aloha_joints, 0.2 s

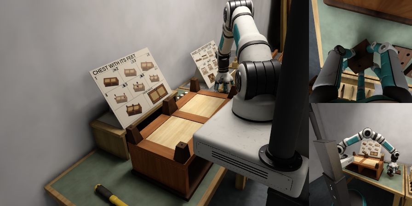R joints 55 58 75 -3 53 -16, 406 -507 831, -9 7 -99, 79 -60 -12, 32, tips 0 -26 146, 36 -11 146, 11 20 145, -11 21 145, -35 -11 146. Torso joints 714. Base. Camera -134 651 1457, 62 -63 -46, -75 -66 -11
[0.957, 1.018, 1.317, -0.045, 0.919, -0.283, 0.20, 0.000, -0.026, 0.146, 0.036, -0.011, 0.146, 0.011, 0.020, 0.145, -0.011, 0.021, 0.145, -0.035, -0.011, 0.146, 0.714, 0.000, 0.000, 0.000]

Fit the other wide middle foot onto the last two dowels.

[0.955, 0.953, 1.352, -0.041, 0.949, -0.364, 0.11, 0.000, -0.004, 0.135, 0.008, -0.003, 0.132, 0.007, -0.005, 0.131, -0.008, -0.003, 0.133, -0.007, -0.002, 0.132, 0.715, 0.000, 0.000, 0.000]
